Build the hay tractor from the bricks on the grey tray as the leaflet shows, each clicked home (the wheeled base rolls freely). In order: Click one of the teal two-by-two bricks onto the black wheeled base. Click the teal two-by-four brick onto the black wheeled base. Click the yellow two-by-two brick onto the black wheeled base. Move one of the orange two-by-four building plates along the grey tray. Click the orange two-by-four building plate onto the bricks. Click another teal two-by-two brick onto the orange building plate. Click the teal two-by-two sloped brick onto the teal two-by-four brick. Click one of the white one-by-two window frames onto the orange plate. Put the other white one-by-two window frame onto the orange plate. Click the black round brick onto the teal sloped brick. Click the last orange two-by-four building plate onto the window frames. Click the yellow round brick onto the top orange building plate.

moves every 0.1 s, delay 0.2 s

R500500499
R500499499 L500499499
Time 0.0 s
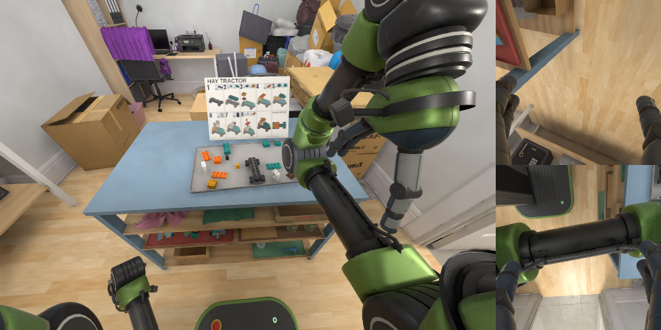C545 R547548294500600500492500600126t500425646i512574647m488574647e541574339 L390700284463588531501533406126t500575645i512426647m488426647e463654215

R500496499e500497500 L500496499e500497500
R500492499e500493500 L500492499e500493500
R501488499e500489500 L500488499e500488500
R501485499e501486500 L500484500e500484500
R501481499e501482500 L500480500e500480500
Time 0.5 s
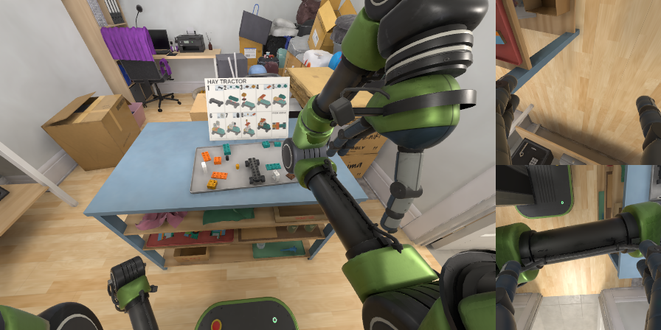C545 R547548294500600500492500600126t500425646i512574647m488574647e541574339 L390700283463588531501533406126t500575645i512426647m488426647e463654215

R500477499e500477500 L500476500e500476500
R500472499e500473500 L500473499e500474500
R500468498e500469500 L500469499e500473500
R500466498e500467501 L501467499e499473500
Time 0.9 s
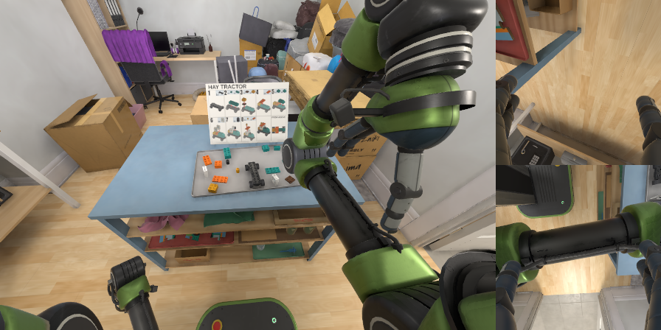C545 R547548294500600500492500600126t500425646i512574647m488574647e541574339 L390700283463588531501533406126t500575645i512426647m488426647e463654215

R500468499e500469500 L501467500e499473500
R500471499e500472500 L500470500e499473500
R500471499e500472500 L500471500e499473501
R501473499e500474500 L500473499e500473500
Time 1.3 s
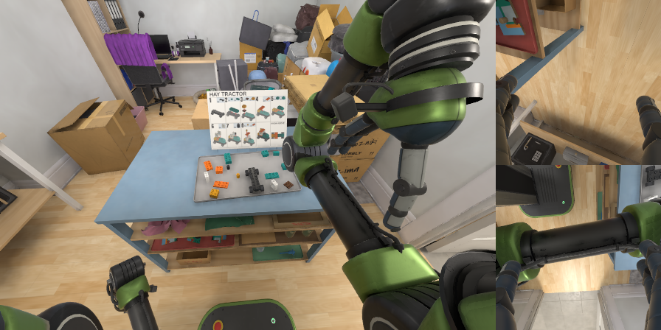C545 R547547294500600500492500600126t500425646i512574647m488574647e541572339 L391698283463588531501533406126t500575645i512426647m488426647e463654215

R501473499e500474500 L500473499e500473500
R501473499e501474500 L500473499e500473500
R500473499e500474500 L500473499e500473500
R500472499e500473500 L500472500e500473500
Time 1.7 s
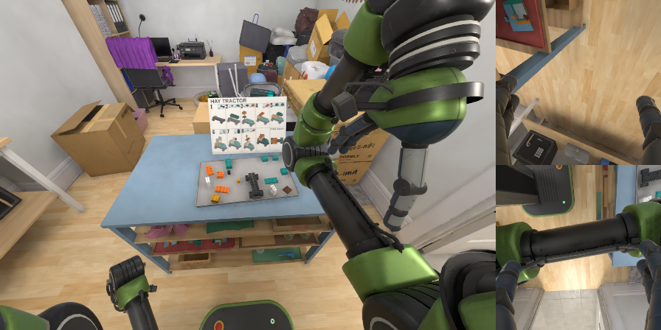C545 R547547294500600500492500600126t500425646i512574647m488574647e541572339 L390698283463588531501533406126t500575645i512426647m488426647e463654215

R500473499e500474500 L500473500e500473500
R500472498e500473500 L500472500e499473500
R500473498e500473500 L500472499e500473500
R500473498e500474500 L500472499e500473500
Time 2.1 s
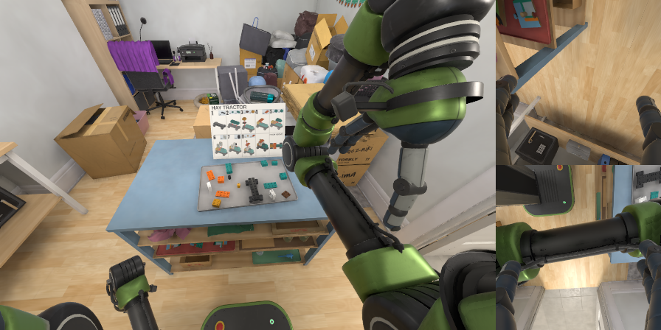C545 R547547294500600500492500600126t500425646i512574647m488574647e541572339 L390698283463588531501533406126t500575645i512426647m488426647e463654215

R501473499e500474500 L500473499e500473500
R501472499e501473500 L500472499e500473500
R501472499e501473500 L501472499e500473500
R500472499e500473500 L501472499e500473500
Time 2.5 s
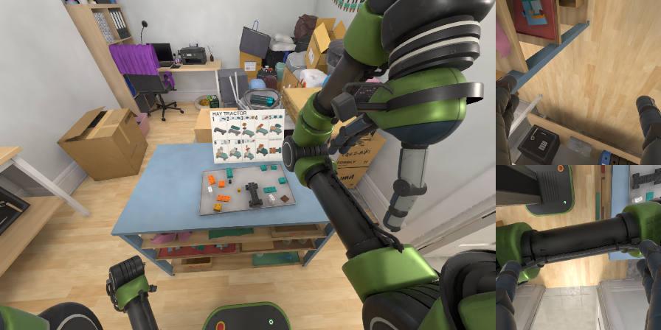C545 R547547294500600500492500600126t500425646i512574647m488574647e541572339 L390698283463588531501533406126t500575645i512426647m488426647e463654215

R500473499e500474500 L500473500e499473500
R500473499e500474500 L500474500e499473500
R500472499e500473500 L500472500e499473501
R500473498e500473500 L500472499e500473500
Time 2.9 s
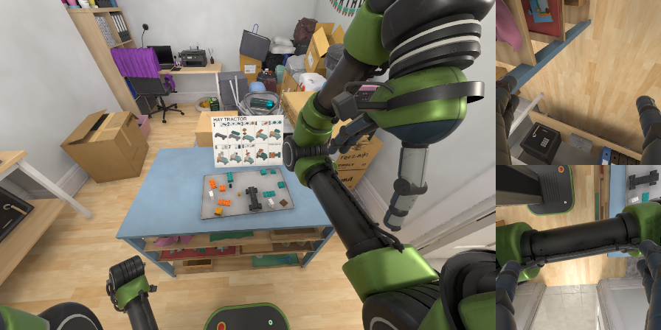C545 R547547294500600500492500600126t500425646i512574647m488574647e541573339 L390698283463588531501533406126t500575645i512426647m488426647e463655215

R501473498e500474500 L500473499e500473500
R501473498e500474500 L500472499e500473500
R501473499e500474500 L500473499e500473500
R500473499e500474500 L500472499e500473500
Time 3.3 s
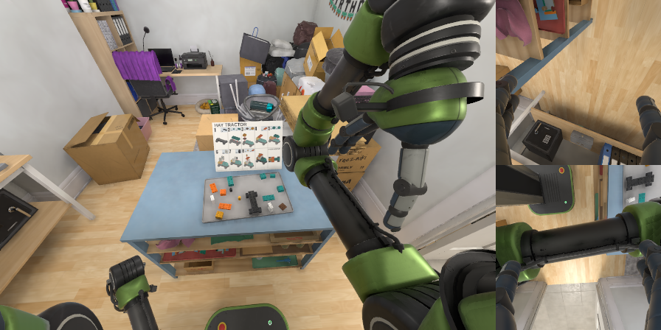C545 R547547294500600500492500600126t500425646i512574647m488574647e541573339 L390698283463588531501533406126t500575645i512426647m488426647e463655215

R500472499e500473500 L500472499e500473500
R500472499e500473500 L501472499e500473500
R500472499e500473500 L501473499e499473500
R500473498e500474500 L500473499e499473500
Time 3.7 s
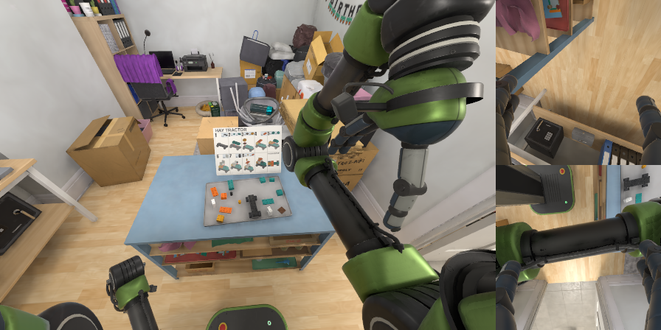C545 R547547294500600500492500600126t500425646i512574647m488574647e541572339 L390698283463588531501533406126t500575645i512426647m488426647e463654215

R501473498e500474500 L500473499e499473500
R501473498e500474500 L500473499e499473501
R501473499e501474500 L500473500e499473500
R500472499e500473500 L500472500e499473500
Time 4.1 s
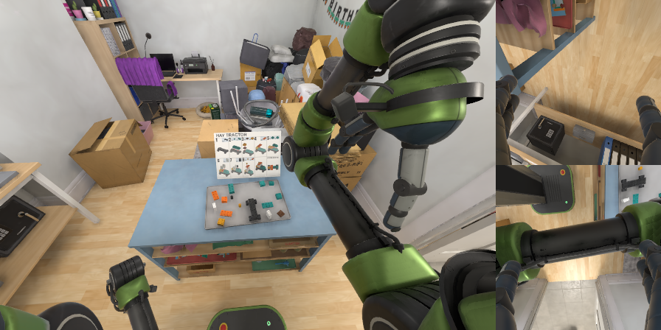C545 R547547294500600500492500600126t500425646i512574647m488574647e541573339 L390698283463588531501533406126t500575645i512426647m488426647e463655215

R500472499e500473500 L500471499e499473500
R500473499e500474500 L500473499e500473500
R500475498e500476500 L500474499e500473500
R501477498e500478500 L500477499e500473500
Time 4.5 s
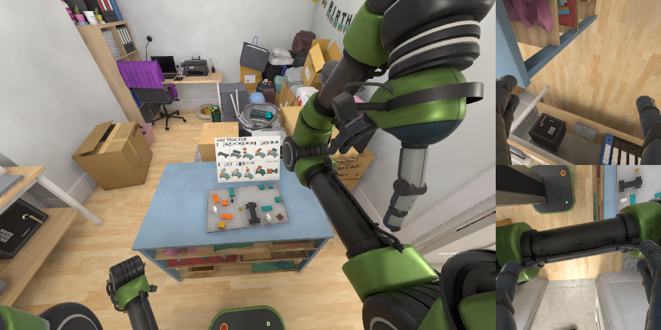C545 R547547294500600500492500600126t500425646i512574647m488574647e541573339 L390698283463588531501533406126t500575645i512426647m488426647e463655215

R501480498e500482499 L501480499e500475500
R501484499e500486500 L501485499e500480500
R500489499 L501489499e500487500
L500493499
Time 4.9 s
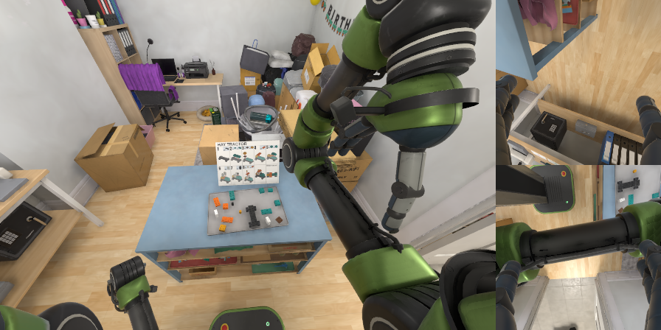C545 R547548294500600500492500600126t500425646i512574647m488574647e541574339 L390700283463588531501533406126t500575645i512426647m488426647e463655215

hold
hold
hold
hold
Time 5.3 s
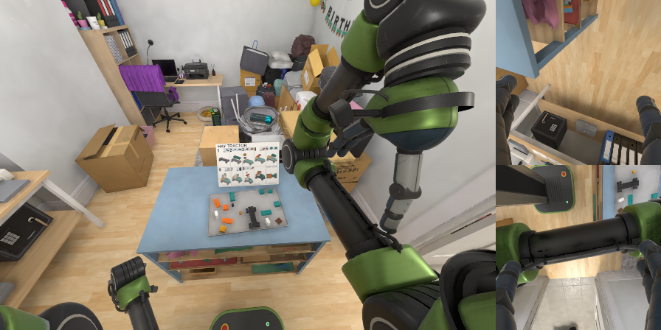C545 R547549294500600500492500600126t500425646i512574647m488574647e541574338 L390700283463588531501533406126t500575645i512426647m488426647e463654215

L501494510501498501500t500494500i500506500m500506500
L501490523503495502500t500488500i500512500m500512500
L499486543508493503500t500488500i500512500m500512500
L496485559512491504500t500489500i500511500m500511500
L497486571516489504500t500489500i500511500m500511500
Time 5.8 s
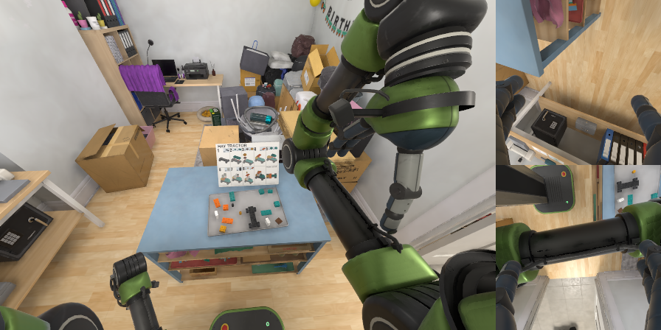C544 R547548294500600500492500600126t500425646i512574647m488574647e541574339 L390698290460586532505536407111t500565646i512437647m488437647e459656218

L500488576518487501500t500489500i500511500m500511500
R501499498 L506491577519483497500t500489500i500511500m500511500
L511494576519480492500t500489500i500511500m500511500
L518497573519475487500t500489500i500511500m500511500
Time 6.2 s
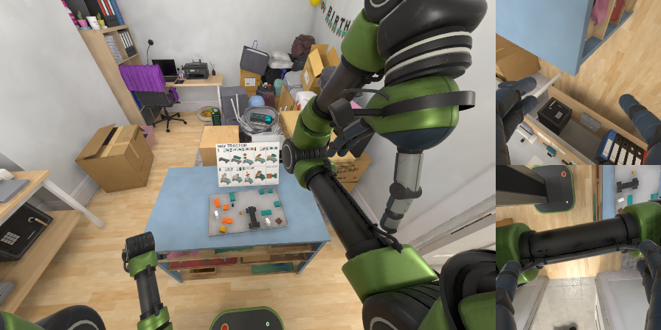C545 R547548294500600500492500600126t500425646i512574647m488574647e541574338 L390694314452578540517553417085t500552646i512449647m488449647e450658230

L524501569517472482500t500489500i500511500m500511500
L529504562513469478500t500489500i500512500m500512500
L533506554509468474500t500488500i500512500m500512500
L536507545504468473500t500496499i500503499m500503499
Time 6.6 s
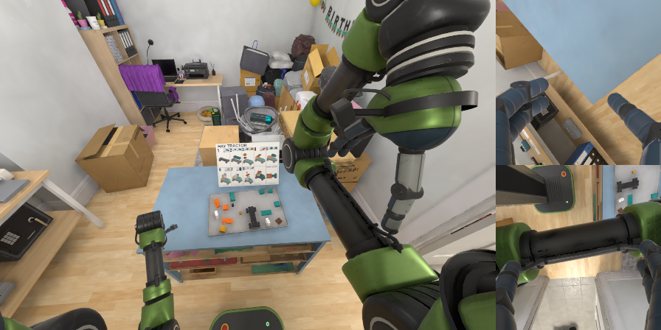C545 R547548294500600500492500600126t500425646i512574647m488574647e541574338 L397694338453578541549562438059t500539646i512462647m488462647e443658246

L539507538500468472500t500485496i500512497m500512497
L541506531495469472500t500497499i500502499m500502499
L543505526490470472500t500486497i500511498m500511498
L545504520485471473500t500503502i500499502m500499502
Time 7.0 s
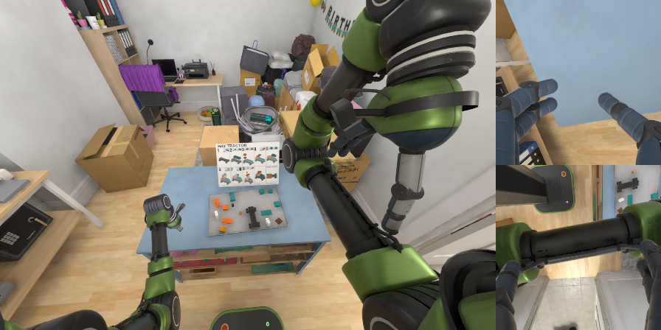C545 R547548294500600500492500600126t500425646i512574647m488574647e541573338 L407697350463588529580546461039t500528644i512472645m488472645e439656258

L546503517482471475500t500494499i500505500m500505500
L545504524485470479500t500506502i500496501m500496501
L542505535491469483500
L535507541498470488500
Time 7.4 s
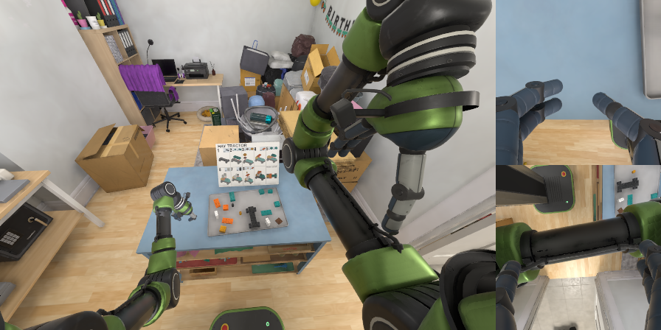C545 R547548294500600500492500600126t500425646i512574647m488574647e541573338 L424699358487599502599513491031t500523644i512475646m488475646e436650275

L527509540502474492500
L519510532504480495500
L512510522504486497500t500501500
L506507512
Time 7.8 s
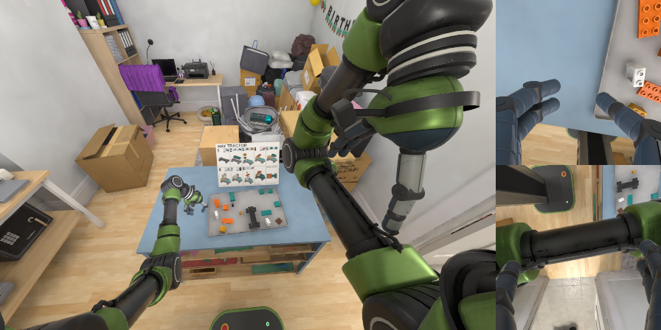C545 R547548294500600500492500600126t500425646i512574647m488574647e541573338 L434701370498600497598502519039t500528645i512472646m488472646e436646282

hold
hold
hold
hold
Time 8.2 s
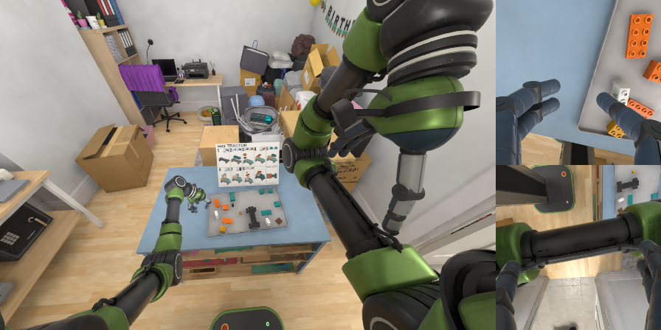C545 R547548294500600500492500600126t500425646i512574647m488574647e541573338 L436704374500600500596500528040t500529645i512472646m488472646e436645285

hold
hold
hold
L501498498
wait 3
L500499499
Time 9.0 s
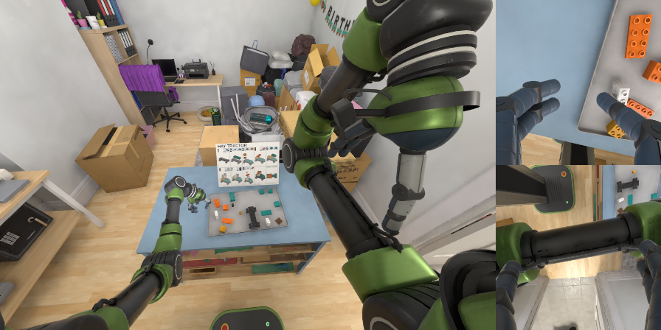C545 R547548294500600500492500600126t500425646i512574647m488574647e541573338 L436704374500600500596500528040t500529645i512472646m488472646e436645284

B502495500
B505487500
R503500500 B508478501
B512469501
B515461500
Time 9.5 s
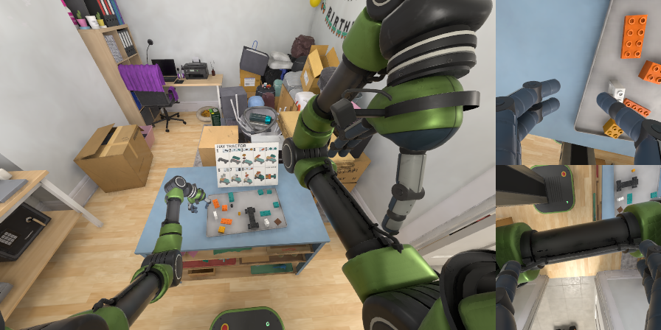C544 R547548294501600500492500600126t500425646i512574647m488574647e544574339 L437704375501600500596499528040t500529645i512472646m488472646e439645285

B518454500
B520448501
B522444502
B523440501
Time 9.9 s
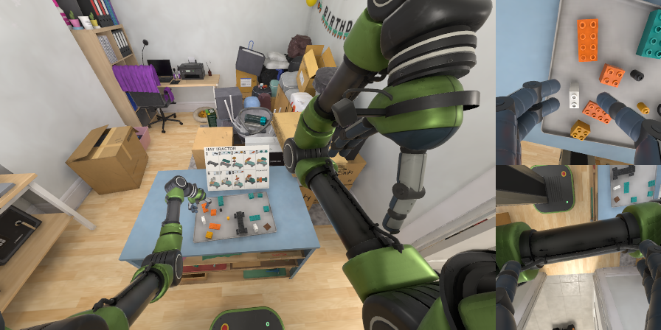C545 R547548294500600500492500600126t500425646i512574647m488574647e540574337 L437704375500600500596500528040t500529645i512472646m488472646e434645283

B523438501
B524437501
B524437501
B523438501
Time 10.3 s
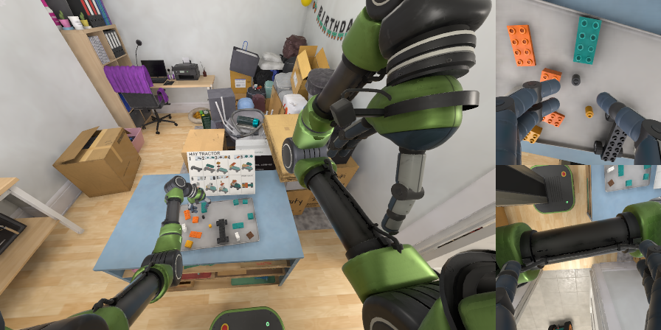C545 R547548294500600500492500600126t500425646i512574647m488574647e538573336 L436704374500600500596500528040t500529645i512472646m488472646e433645283

B522442501
B521447501
B519452501
B516459501
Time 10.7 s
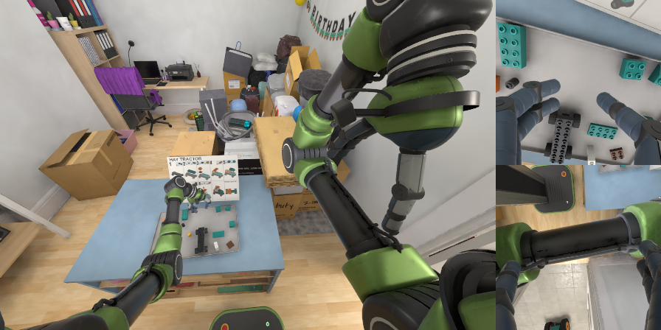C545 R547548294500600500492500600126t500425646i512574647m488574647e537573336 L436703374500600500596500528040t500529645i512472646m488472646e433645282

B513466501
B509475500
B506484500
B503493500
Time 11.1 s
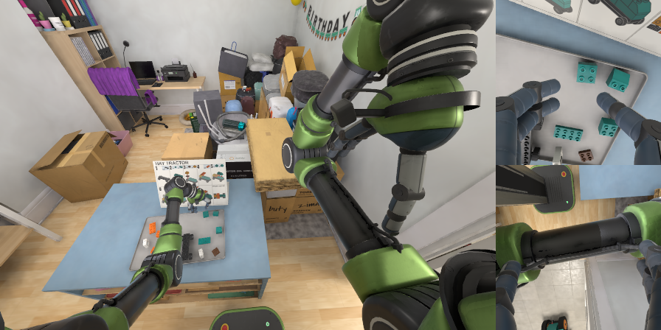C545 R547548293500600500492500600126t500425646i512574647m488574647e538573337 L436703374500600500596500528040t500529645i512472646m488472646e434645283

hold
hold
hold
hold
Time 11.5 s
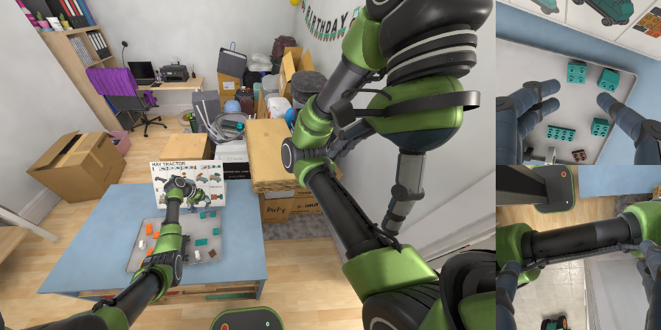C545 R546548293500600500492500600126t500425646i512574647m488574647e540573338 L436703374500600500596500528040t500529645i512472646m488472646e436645284

hold
hold
hold
hold
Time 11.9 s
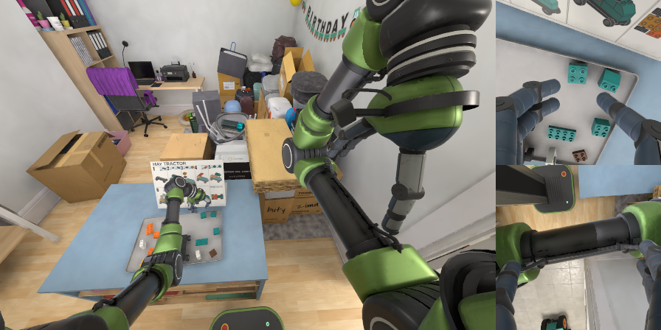C545 R547548294500600500492500600126t500425646i512574647m488574647e541573338 L436704374500600500596500528040t500529645i512472646m488472646e436645284

hold
L498522500
L498543501
L498547501
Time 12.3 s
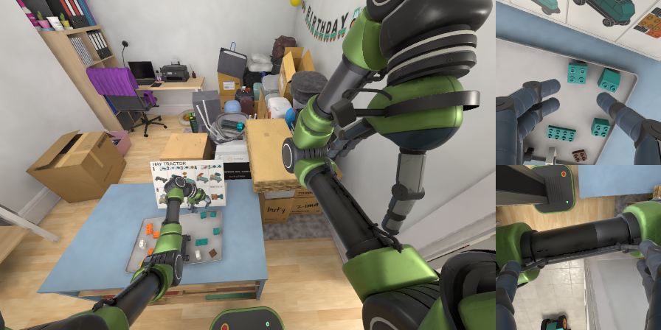C545 R547548294500600500492500600126t500425646i512574647m488574647e541573338 L436705374500600500596500528040t500529645i512472646m488472646e436645285

L499537500
L499525499
L500519498t500496500i500503501m500503501
L500512498t500495500i500510501m500510501
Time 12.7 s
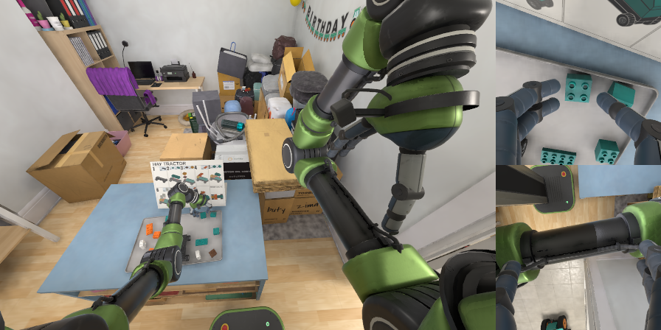C545 R547548294500600500492500600126t500425646i512574647m488574647e541573338 L435718375500600500596500528040t500529645i512472646m488472646e436643287

L501507499t500495500
Lt500495500i500506500m500506500
Lt500499500i500501499m500501499
Lt500491497i500507497m500507497
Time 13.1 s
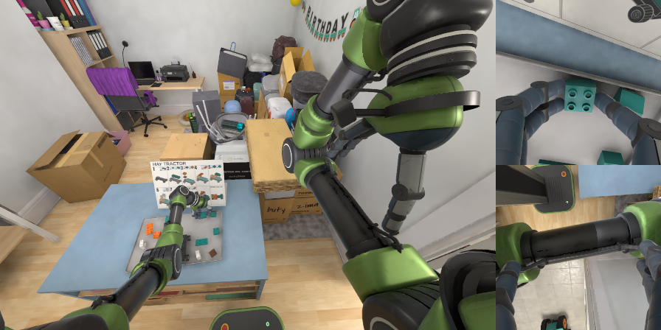C545 R547548294500600500492500600126t500425646i512574647m488574647e541573338 L435722375500600500596500528029t500525646i512479647m488479647e435643288

L500500499t500483494i500513495m500513495
L500500499t500479491i500517494m500517494
hold
L500494498500502500500i500517494
L499486496500505500500t500481493m500517494
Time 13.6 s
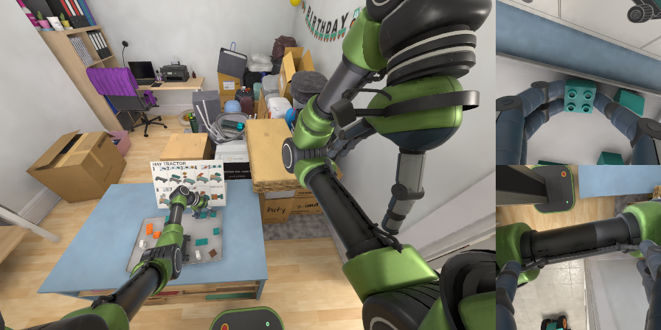C545 R547548294500600500492500600126t500425646i512574647m488574647e541573338 L436722375500600500596500528026t500523645i512480646m488480646e435643288

L498480491503513501500
L496480485507524502500
L495483479511532503500
L495486477514537505500
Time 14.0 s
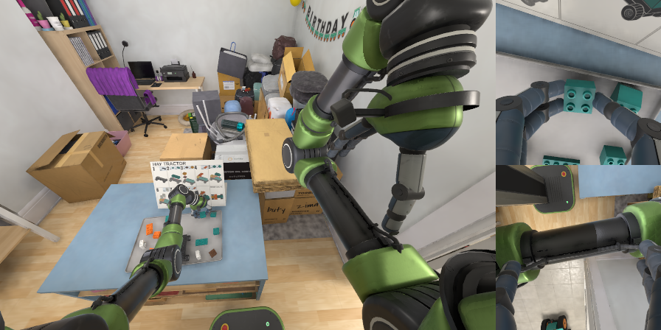C545 R547548294500600500492500600126t500425646i512574647m488574647e541573338 L435718373500600502598500519026t500522644i512479646m488479646e436645285

L495489476515538507500
L494491476515539509500
L494492475513539510500
L494493475512539512500
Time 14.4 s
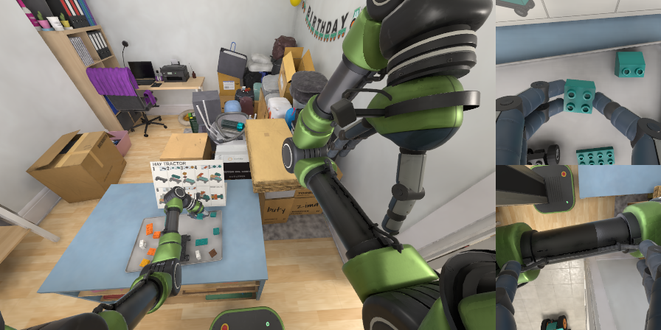C545 R547548294500600500492500600126t500425646i512574647m488574647e541573338 L433714367497598519597507478026t500522644i512479646m488479646e437650275

L494493475511539514500
L494494476510538516500
L494494476509537518500
L494494476508537519500
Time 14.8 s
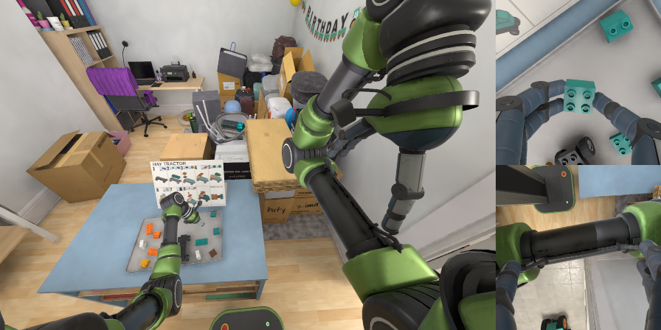C545 R547548294500600500492500600126t500425646i512574647m488574647e541573338 L431712359496594534577525441026t500522644i512479646m488479646e440654265

L495495475506537520500
L495495475503537520500
L494495475500537521500
L493495476498537521500
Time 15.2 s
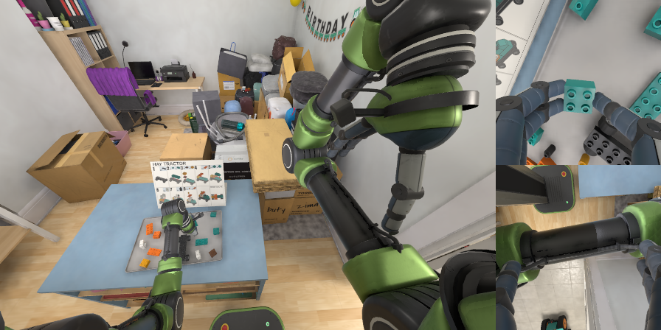C545 R547548294500600500492500600126t500425646i512574647m488574647e541573338 L429710352493589545539544419026t500522644i512479646m488479646e443657255

L494496477496537521500
L494496476494537520500
L494496477491537519500
L493496477489537518500
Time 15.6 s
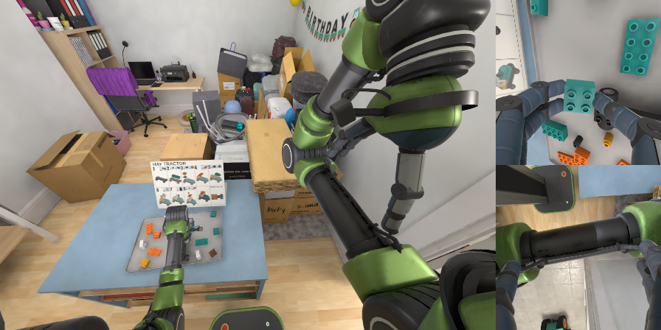C545 R547548294500600500492500600126t500425646i512574647m488574647e541573338 L426709344492588547491546412026t500522644i512479646m488479646e445658247

L493497477486537516500
L494498478485537514500
L494498478484537512500
L494499479483537510500
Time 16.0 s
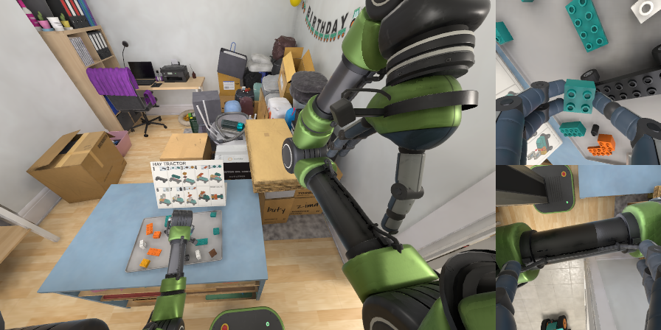C545 R547548294500600500492500600126t500425646i512574647m488574647e541574338 L424708337493592538447529421026t500522644i512479646m488479646e445658243

L493500479481537507500
L493501480479536504500
L494502482479533502500
L495502485482529500500
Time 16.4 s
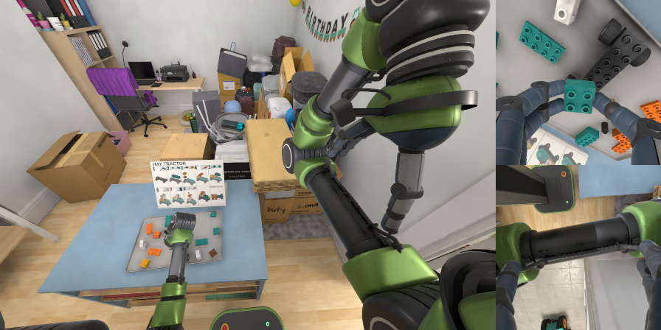C545 R547548294500600500492500600126t500425646i512574647m488574647e541574338 L422708330496598522416509447026t500522644i512479646m488479646e446659241

L496504488486523499500
L497505490492517499500
L498505493496512500500
hold
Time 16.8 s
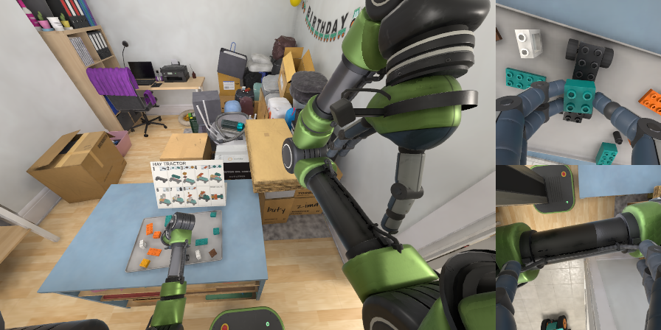C545 R547548294500600500492500600126t500425646i512574647m488574647e541573338 L420709325500600504404501473026t500522644i512479646m488479646e446658242

hold
hold
hold
hold
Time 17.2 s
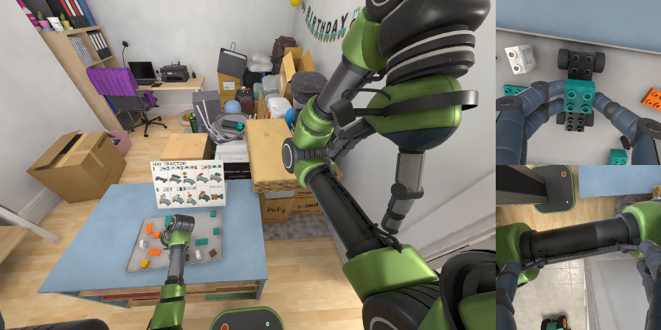C545 R547548294500600500492500600126t500425646i512574647m488574647e541573338 L420710324500600500401500483026t500522644i512479646m488479646e446659240

hold
L499499500500500498500
L499500501500500497500
L499505501500500497500
L500510500
L500510500
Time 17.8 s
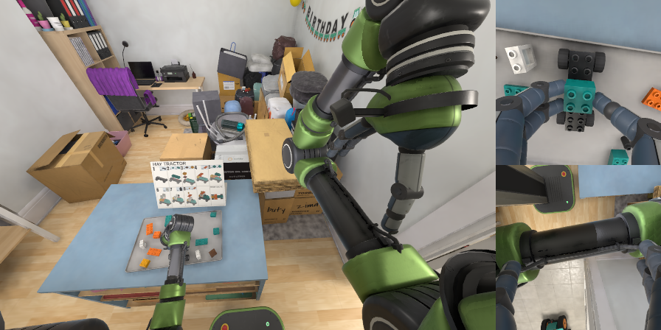C545 R547548294500600500492500600126t500425646i512574647m488574647e541574338 L420710324502600500401502483026t500522644i512479646m488479646e446659241

hold
L500503499
hold
L500502499
